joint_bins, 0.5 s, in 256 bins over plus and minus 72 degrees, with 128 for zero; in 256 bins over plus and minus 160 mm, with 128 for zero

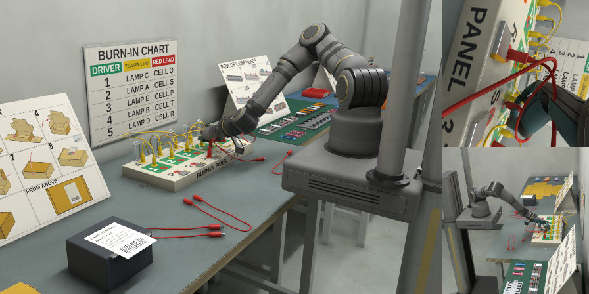R joints 48 65 48 119 16 -61 -113, 551 -73 53, 41 -69 -59, 87 49 3, 0, tips 13 32 89, 15 52 91, 5 38 52. Torso joints 585. Base. Camera -213 1069 499, 51 -80 -32, -84 -54 2

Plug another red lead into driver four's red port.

128 129 127 127 127 128 128 0 128 128 128 128 127 127 128 128 128 128 128 128 128
